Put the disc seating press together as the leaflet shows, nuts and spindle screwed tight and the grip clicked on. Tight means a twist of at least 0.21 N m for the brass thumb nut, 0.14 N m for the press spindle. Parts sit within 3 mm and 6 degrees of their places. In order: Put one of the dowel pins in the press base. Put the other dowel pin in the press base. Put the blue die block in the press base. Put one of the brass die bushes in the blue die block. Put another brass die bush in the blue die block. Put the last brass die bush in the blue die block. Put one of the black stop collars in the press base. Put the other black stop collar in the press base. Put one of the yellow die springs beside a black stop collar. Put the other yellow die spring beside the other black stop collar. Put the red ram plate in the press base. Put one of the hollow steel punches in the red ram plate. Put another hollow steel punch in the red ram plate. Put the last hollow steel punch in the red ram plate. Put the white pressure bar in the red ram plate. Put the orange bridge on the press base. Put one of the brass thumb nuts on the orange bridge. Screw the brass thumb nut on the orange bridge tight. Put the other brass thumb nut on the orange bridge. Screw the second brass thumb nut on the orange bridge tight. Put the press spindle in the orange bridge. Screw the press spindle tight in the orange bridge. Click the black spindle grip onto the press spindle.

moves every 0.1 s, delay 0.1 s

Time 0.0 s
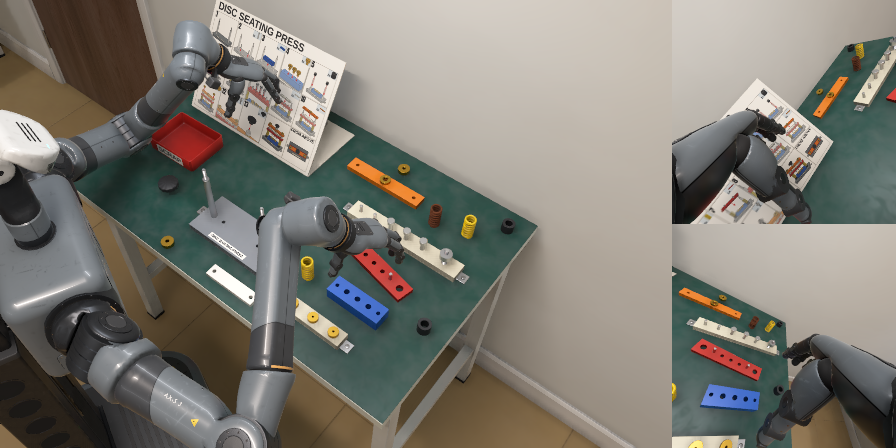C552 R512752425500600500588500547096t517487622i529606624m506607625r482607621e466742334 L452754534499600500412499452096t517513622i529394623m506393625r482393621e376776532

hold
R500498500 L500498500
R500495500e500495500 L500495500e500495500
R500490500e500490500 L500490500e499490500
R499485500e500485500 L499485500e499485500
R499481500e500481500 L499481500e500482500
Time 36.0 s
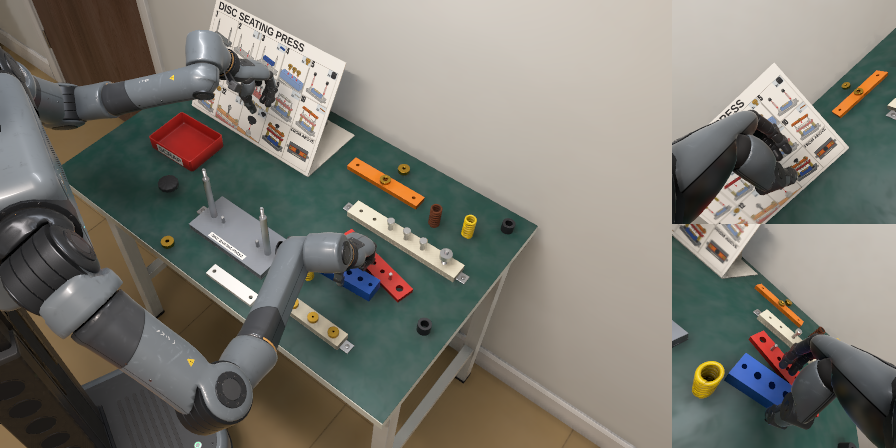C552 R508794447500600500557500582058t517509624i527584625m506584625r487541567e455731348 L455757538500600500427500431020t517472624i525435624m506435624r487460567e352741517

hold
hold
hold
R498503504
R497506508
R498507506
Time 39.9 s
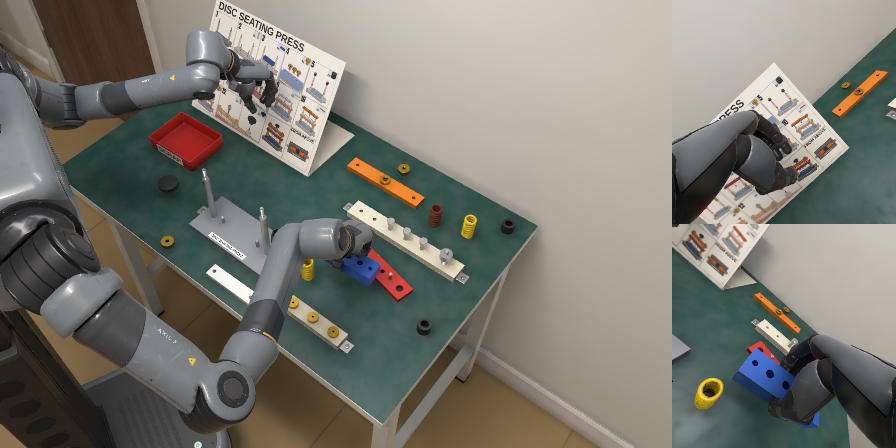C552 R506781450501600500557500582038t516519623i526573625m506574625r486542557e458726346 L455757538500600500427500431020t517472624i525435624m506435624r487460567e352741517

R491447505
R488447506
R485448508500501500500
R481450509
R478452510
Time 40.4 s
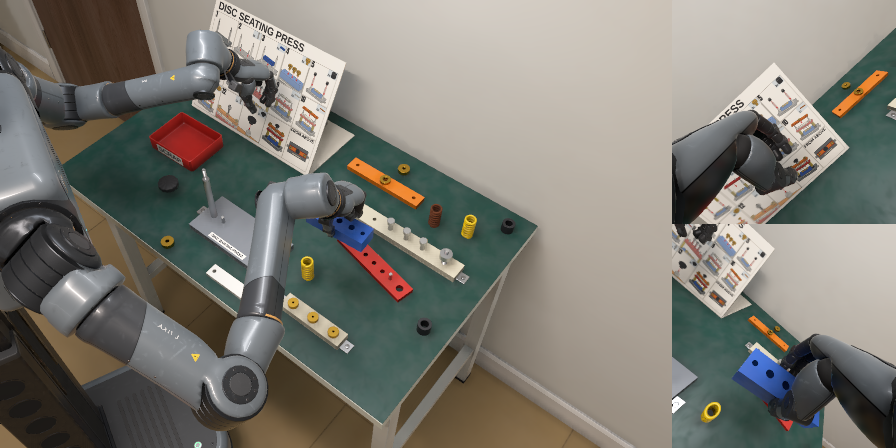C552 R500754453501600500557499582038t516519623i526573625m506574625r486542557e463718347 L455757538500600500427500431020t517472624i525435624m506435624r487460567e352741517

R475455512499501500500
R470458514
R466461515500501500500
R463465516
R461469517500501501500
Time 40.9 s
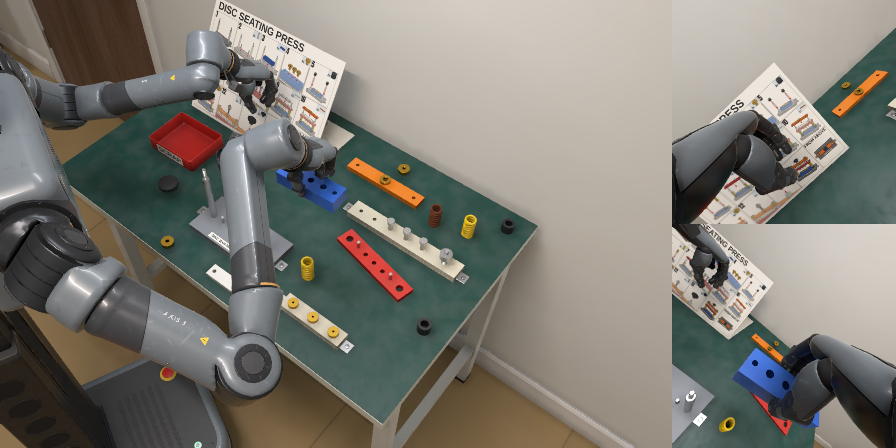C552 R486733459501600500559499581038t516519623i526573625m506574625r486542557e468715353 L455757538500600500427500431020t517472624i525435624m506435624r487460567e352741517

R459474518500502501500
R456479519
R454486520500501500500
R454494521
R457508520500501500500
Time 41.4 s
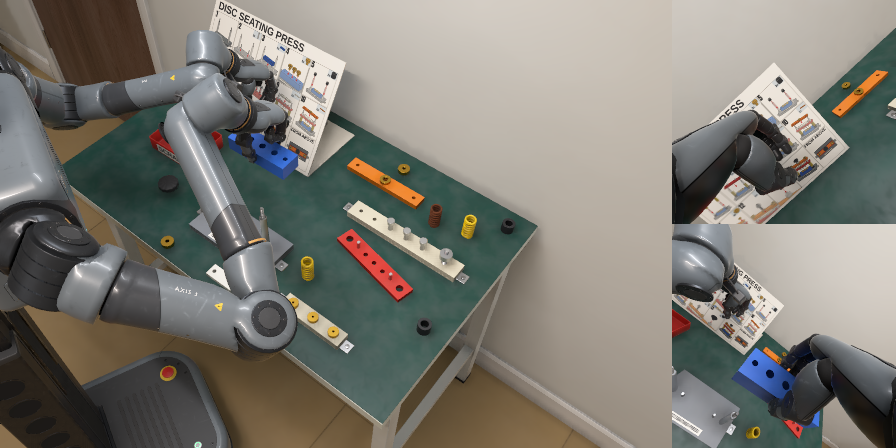C552 R463721469500600500561499579038t516519623i526573625m506574625r486542557e472713370 L455757538500600500427500431020t517472624i525435624m506435624r487460567e352741517

R464525517
R474538513500501500500e493513510
R485546509e492514500 L500500499
R491549506500501501500e492516494
R495551503e491517491
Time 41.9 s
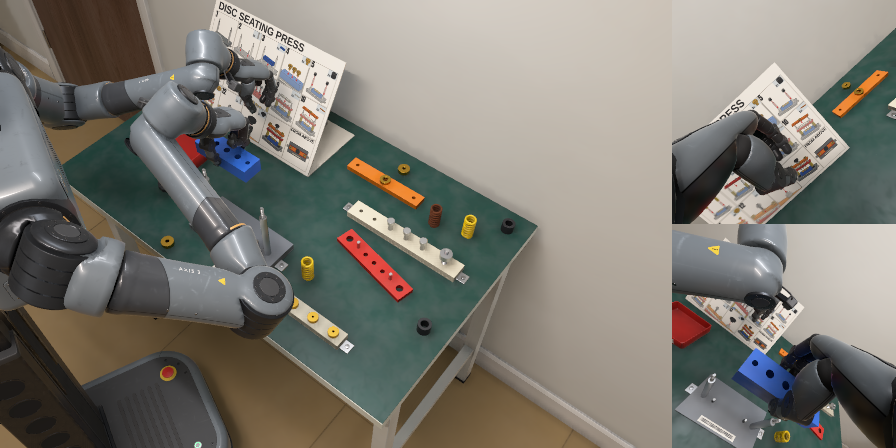C552 R446736477501600500562499578038t516519623i526573625m506574625r486542557e469718380 L455757538500600500427500431020t517472624i525435624m506435624r487460567e352741517

R498550502501501500500e490517489
R499550502e490516489
R499550501e489515491
R500550500e489514492
R501547500e490512494
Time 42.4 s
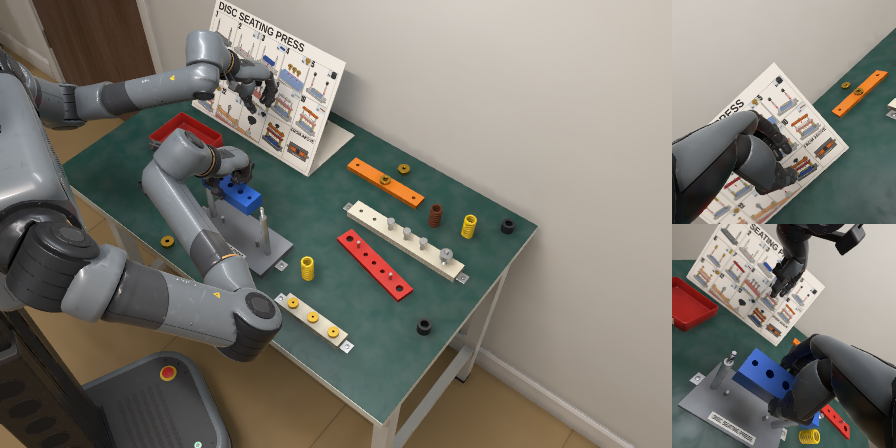C552 R445764479501600500563499577038t516519623i526573625m506574625r486542557e464727376 L455757538500600500427500431020t517472624i525435624m506435624r487460567e352741517

R500542500e491511496
R500535500e492510498
R500528500e493508499
R500521500e495505499
R500513500
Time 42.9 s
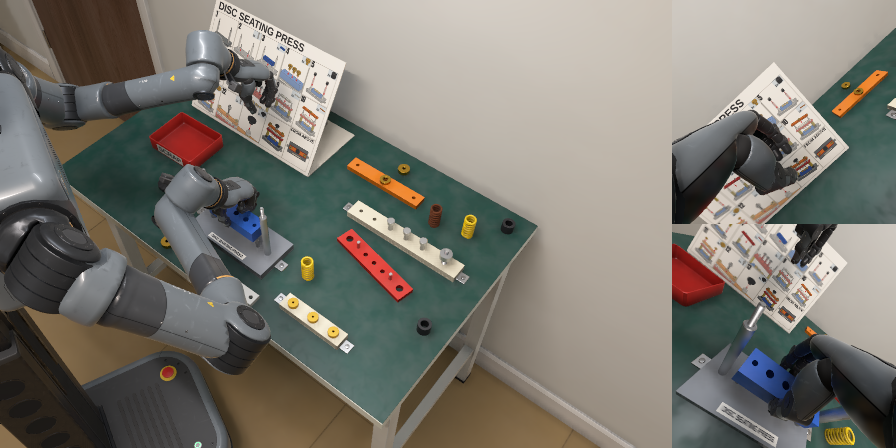C552 R445787479501600500563499578038t516519623i526573625m506574625r486542557e459733374 L455757538500600500427500431020t517472624i525435624m506435624r487460567e352741517

R500507499
R500503499
hold
hold
hold
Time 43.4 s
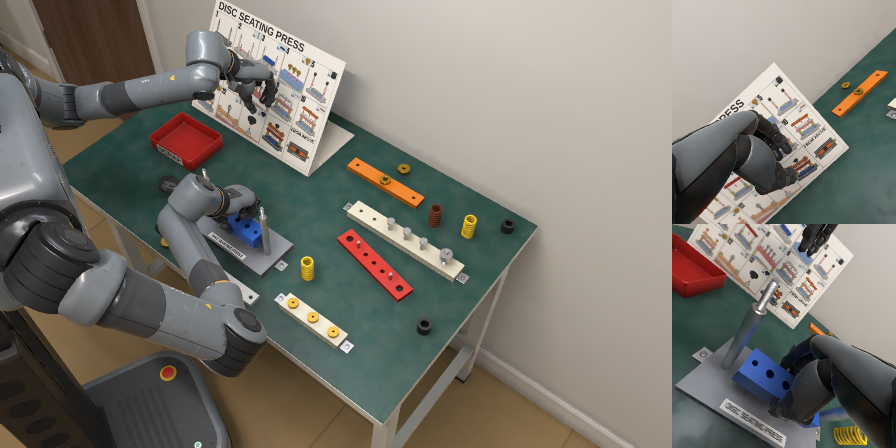C552 R445791479501600501563499578038t516519623i526573625m506574625r486542557e458734373 L455757538500600500427500431020t517472624i525435624m506435624r487460567e352741517

R500500501499501500500
R500501501
R499501501499500499500
R499502500
R500502500500500500500
R500503500
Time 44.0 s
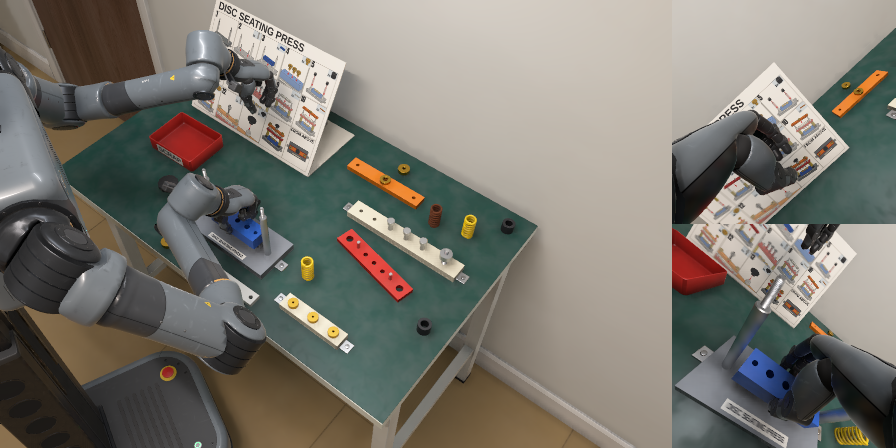C552 R445793479502600499564500577038t516519623i526573625m506574625r486542557e458735375 L455757538500600500427500431020t517472624i525435624m506435624r487460567e352741517

R500502500
R500501500
hold
hold
hold
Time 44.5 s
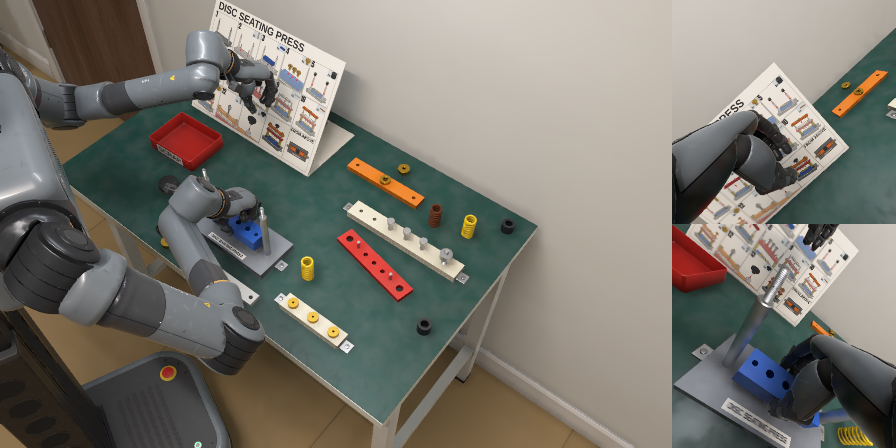C552 R445794479501600499564500577038t516519623i526573625m506574625r486542557e457735375 L455757538500600500427500431020t517472624i525435624m506435624r487460567e352741517

R499503500
R499507500
R499507500
R500504500500500499500
R500502500
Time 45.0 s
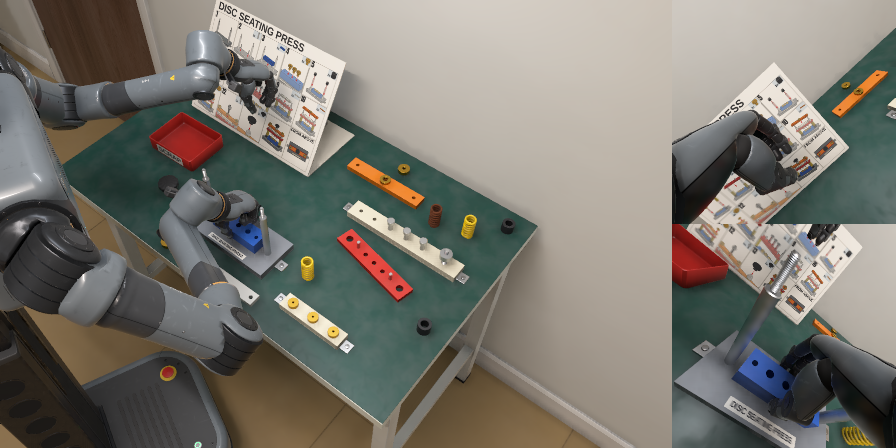C552 R445797479502600499564500577038t516519623i526573625m506574625r486542557e456736375 L455757538500600500427500431020t517472624i525435624m506435624r487460567e352741517

hold
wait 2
R500502500t502515497i500493499m500493498
Rt500501500i500500501m500499500
Rt500499500i500501500m500501500
Rt500499500i500501500m500502500
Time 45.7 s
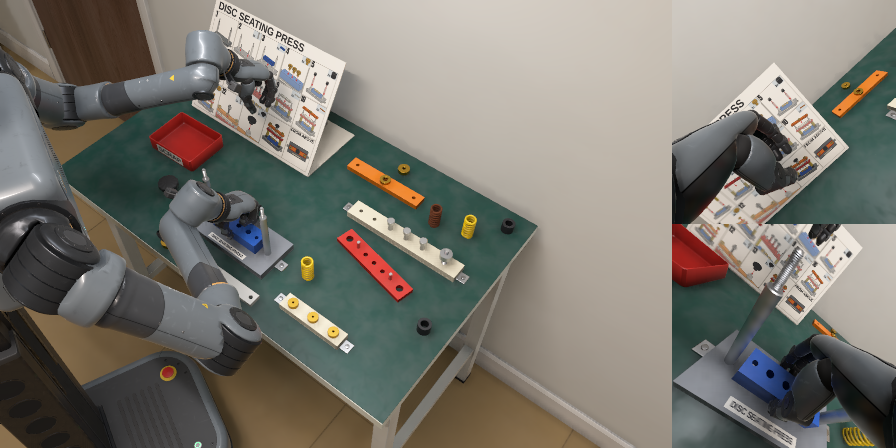C552 R445797479502600499564499577042t516517624i526575625m506575625r486542557e456736375 L455757538500600500427500431020t517472624i525435624m506435624r487460567e352741517

Rt500499500i500502500m500502500
Rt500498500i500503500m500503500
Rt501492500i501508500m500507500r500499504
Rm500507500r500498506
Rt500495500r500498507
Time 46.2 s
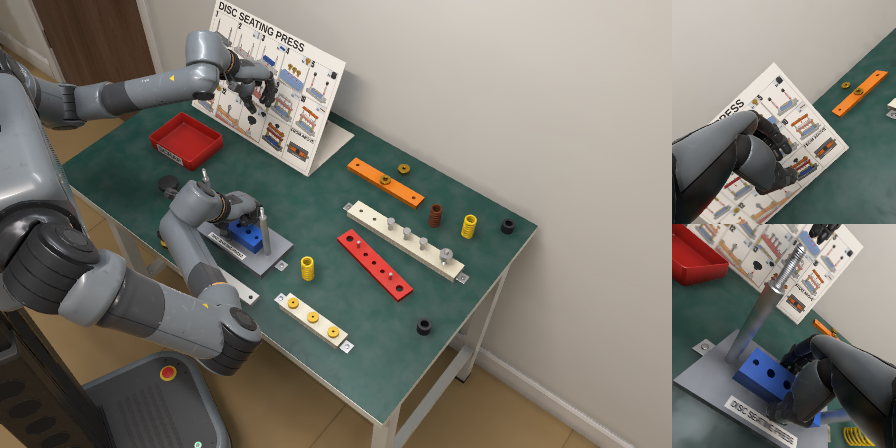C552 R445798479502600499564499577056t517510624i527582625m506582625r487541560e456736375 L455757538500600500427500431020t517472624i525435624m506435624r487460567e352741517

Rt500499500r500499505
Rr500500504
hold
hold
hold
R500492500
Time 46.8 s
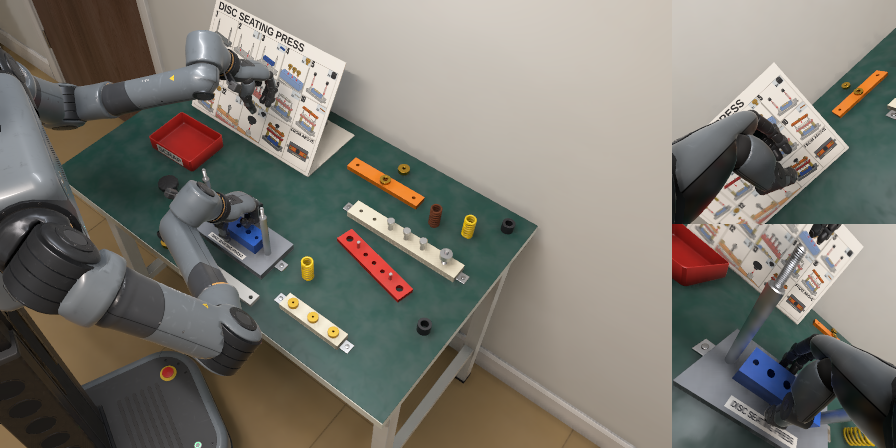C552 R445798479502600499564499577058t517509624i527583625m506584625r487540566e456736375 L455757538500600500427500431020t517472624i525435624m506435624r487460567e352741517

R500485500
R500482500e506494500
R500484500e506494501
R500490500e504496501
R500496500
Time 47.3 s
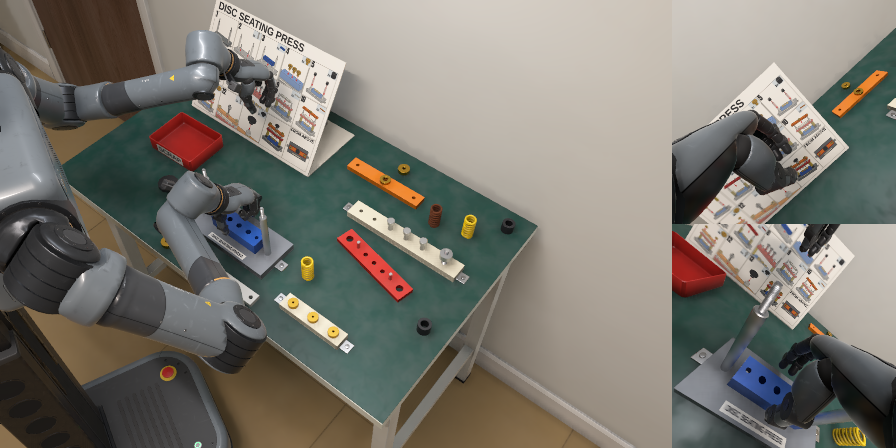C552 R445790480502600499564499577058t517509624i527583625m506584625r487540566e458734375 L455757538500600500427500431020t517472624i525435624m506435624r487460567e352741517

R500498500
hold
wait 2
Ri500502500
Rt500495501i501507501m500489496
Rt500487500i501514500m500470480
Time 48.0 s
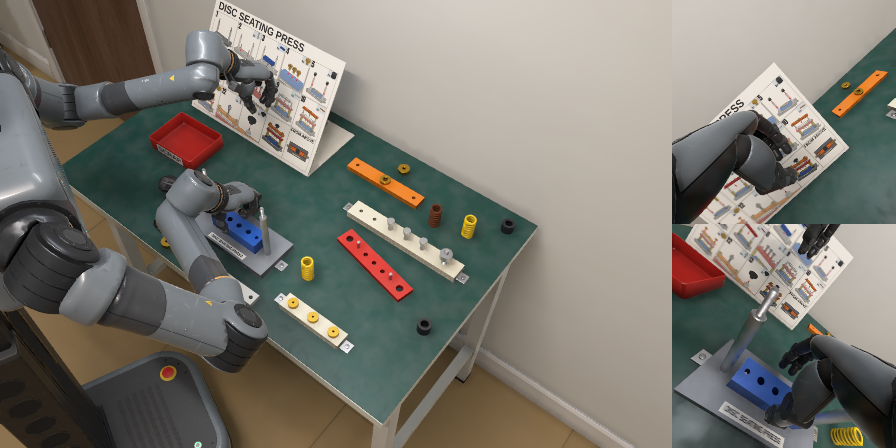C552 R445790480502600499564499577060t517508624i527586625m506581624r487540566e458734375 L455757538500600500427500431020t517472624i525435624m506435624r487460567e352741517

Rt500482499i502517499m500465463
Rt500484498i501514498m500475461
hold
hold
Rm500499494
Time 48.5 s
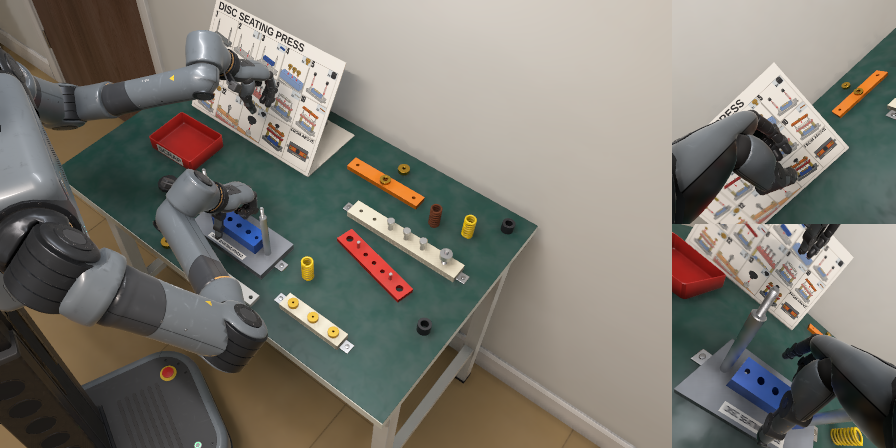C552 R445790480502600499564499577070t517488622i529605624m506544580r487540566e458734375 L455757538500600500427500431020t517472624i525435624m506435624r487460567e352741517

hold
Rm500500497
hold
hold
R500492499t500508502i500498501
R500483499t500514501i499492501
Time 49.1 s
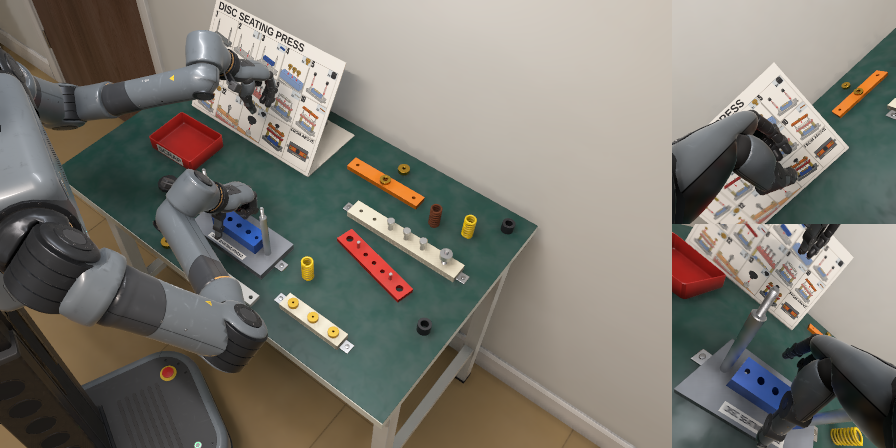C552 R445789479502600499564499577069t517489622i529605624m506544575r487540566e459734375 L455757538500600500427500431020t517472624i525435624m506435624r487460567e352741517

R501475498t500516498i499489501
R502468497500501500500t500511494i499488500
R505461493t500511488i499488494e510487496
R510458488500501500500t500512487i499488488e512484492
R515460482500501500500t500511490i499489485e512483483
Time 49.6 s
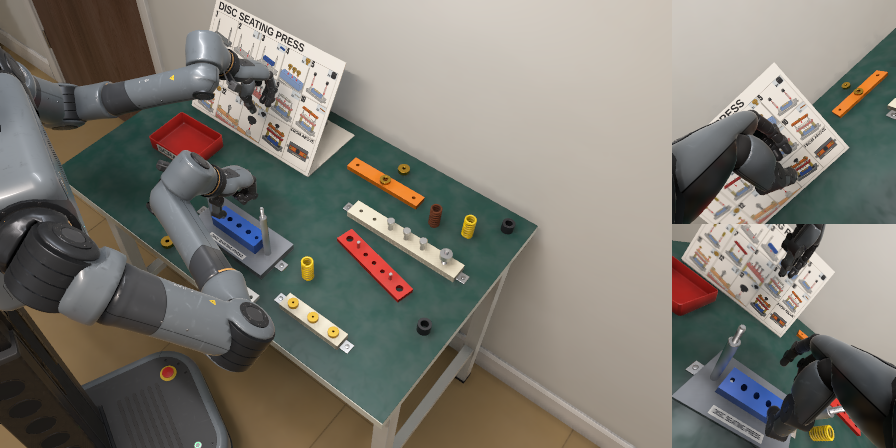C552 R447773477502600499564499576038t517511615i527585622m506544575r487540566e462730374 L455757538500600500427500431020t517472624i525435624m506435624r487460567e352741517

R520465475500502500500t500509495i499490490e510483475
R525475468t500502499i499491496e507481465
R528485464499502501500t501503500i500497499
R530495462t500501500i500499500
R531502462500502500500t501507498i500495498m500500498r500500499
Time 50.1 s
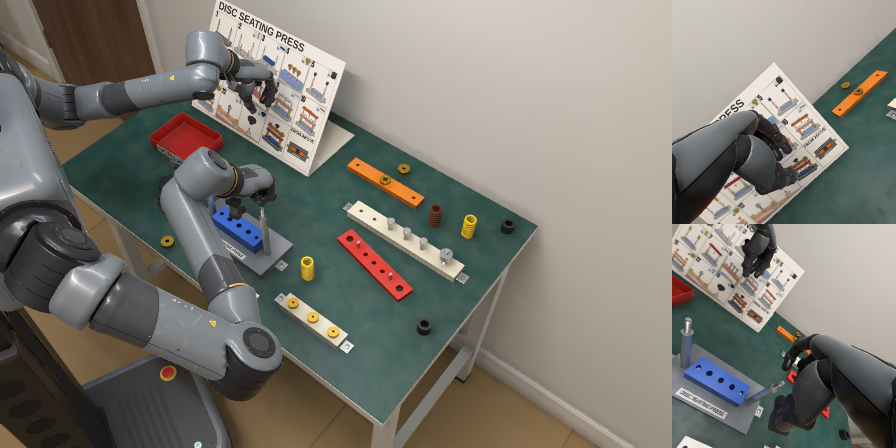C552 R462759459501600499567500574021t517521608i526573609m506544575r487540566e466718353 L455757538500600500427500431020t517472624i525435624m506435624r487460567e352741517

R531508462500502500500t500501500i500498500m500501500r500500501
R530511462500502500500t500503499i499494498m500500499r500500499e488477458
R530514463500502500500t500498501i500501501m500500501r500500501e487476462
R530516464500502500500e486478468
R529519464500502500500e485481472
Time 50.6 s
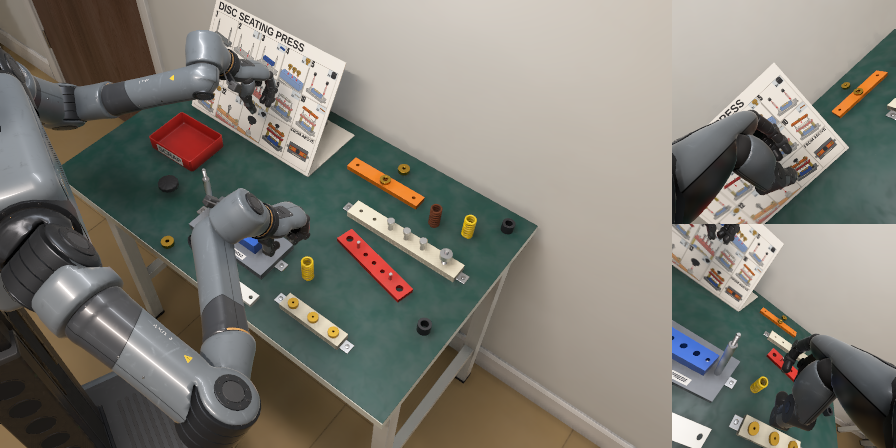C552 R477764441501600499569500572017t518523607i526569608m506544575r487540566e461709334 L455757538500600500427500431020t517472624i525435624m506435624r487460567e352741517

R529520464500502500500e486481476
R528522465500502500500
R527524467501502500500
R525528469
R523530472500502500500
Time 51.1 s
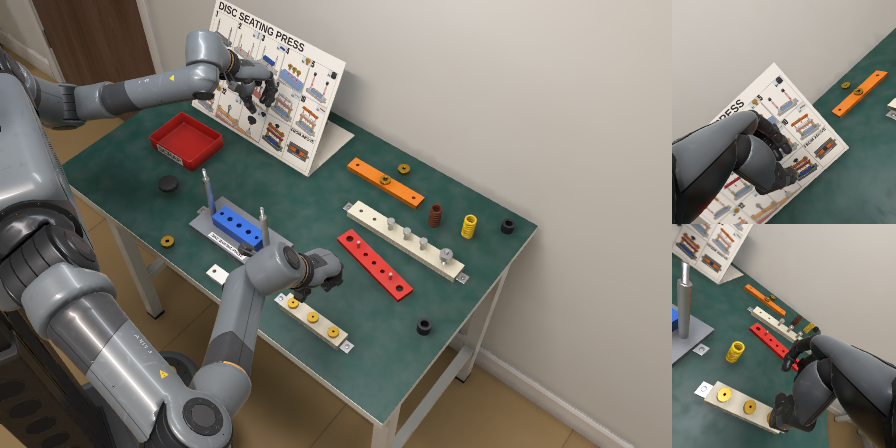C552 R492776422501600500571499570019t518522608i526570609m506544575r487540567e454700322 L455757538500600500427500431020t517472624i525435624m506435624r487460567e352741517

R517531479
R511530486
R506527492
R504523496
R501516498500501500500
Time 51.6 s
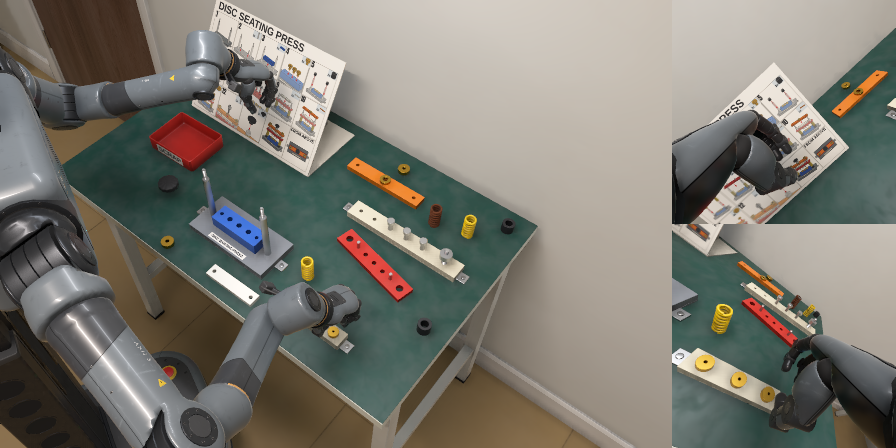C552 R500793414500600500572500569019t518522608i526570609m506544575r487540567e451706322 L455757538500600500427500431020t517472624i525435624m506435624r487460567e352741517

R500510500
R500505500
R500503500
hold
hold
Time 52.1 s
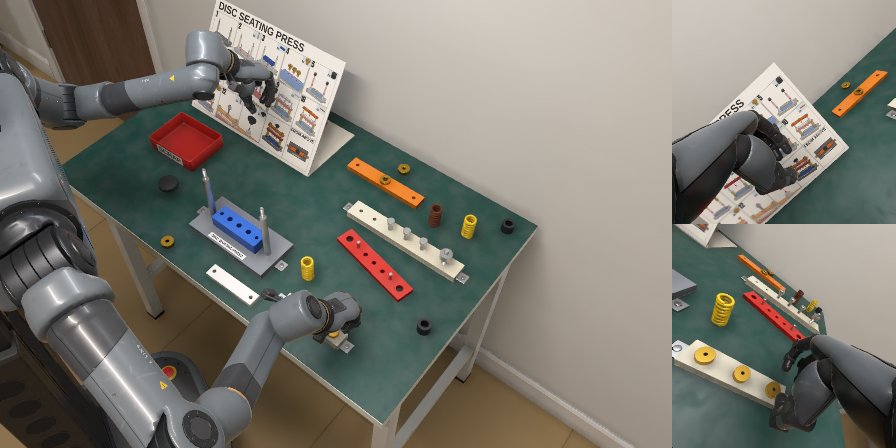C552 R500796413500600500573500569019t518522608i526570609m506544575r487540567e450709322 L455757538500600500427500431020t517472624i525435624m506435624r487460567e352741517

hold
R500506501
R500512501
R500514500
R500513500e499507503
R500508500e500504502
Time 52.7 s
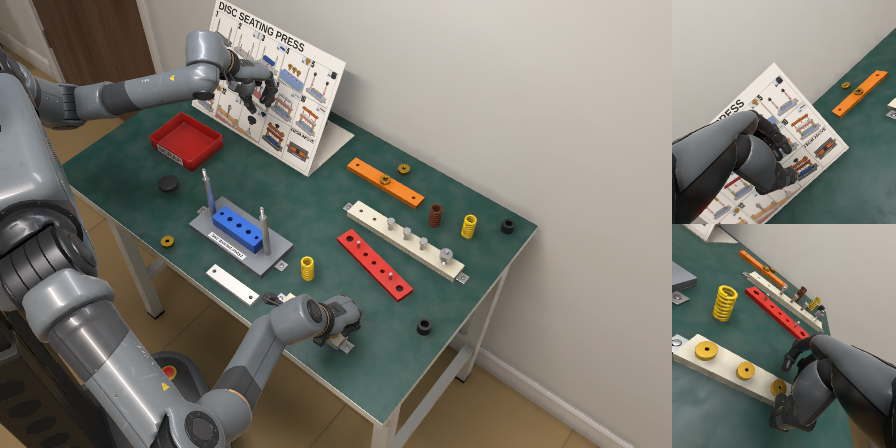C552 R500802414500600499573500568019t518522608i526570609m506544575r487540567e450713324 L455757538500600500427500431020t517472624i525435624m506435624r487460567e352741517

R500503500e500502501
R500502500e499502500
R500502500e499501500
hold
hold
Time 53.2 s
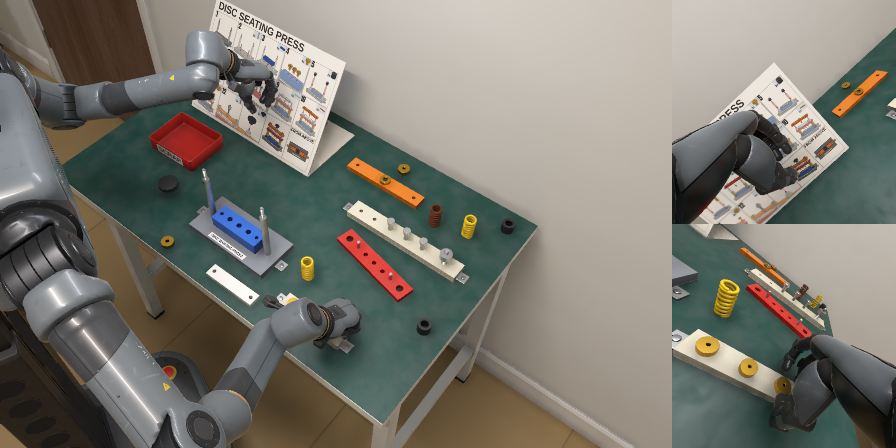C552 R500803414500600500573500569019t518522608i526570609m506544575r487540567e450714324 L455757538500600500427500431020t517472624i525435624m506435624r487460567e352741517

hold
Rt500505500i500495500
hold
Ri500495500
Rt500498500i500495500
Ri500495500
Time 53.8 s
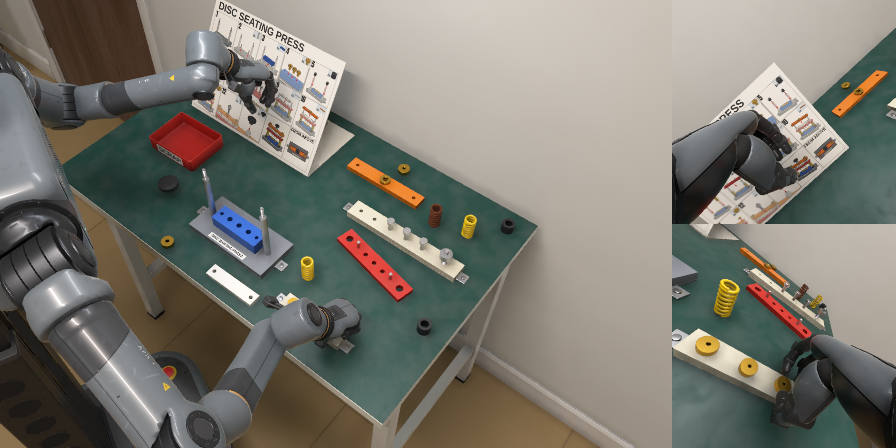C552 R500803414500600500573500569012t518525608i525564609m506544575r487540567e449714324 L455757538500600500427500431020t517472624i525435624m506435624r487460567e352741517

Ri500495500
Ri500495500
Ri500495500
Rt500503499i500498499m500500499r500500499
Rt500504499i500498498m500500497r500500497
Rt500504499
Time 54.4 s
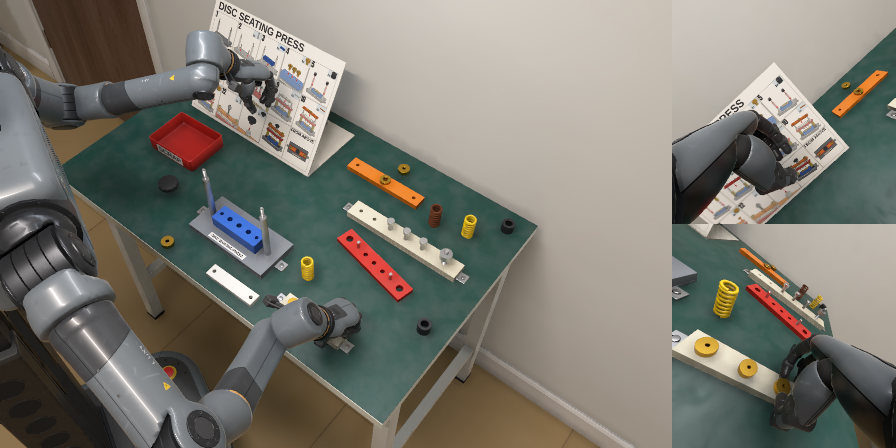C552 R500803414500600500573500569011t517524608i525559610m506544574r487540566e450713324 L455757538500600500427500431020t517472624i525435624m506435624r487460567e352741517

Rt500502499m500500497r500500497
Rm500500497r500500497
Rm500500497r500500497
Ri500496498m500500497r500500497
R500496500
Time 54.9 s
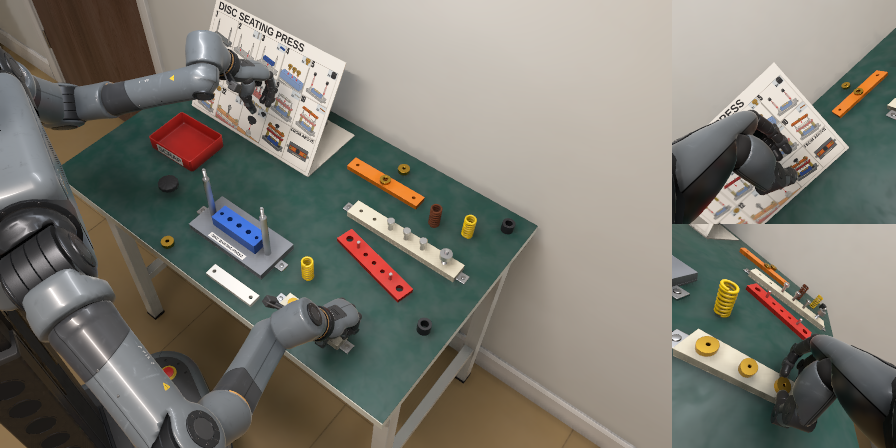C552 R500803414500600500573500569010t517526607i525560609m506544569r487540561e449713324 L455757538500600500427500431020t517472624i525435624m506435624r487460567e352741517

R500489500
R499479501
R498470502m500500499r500501499
R495462505
R490457511
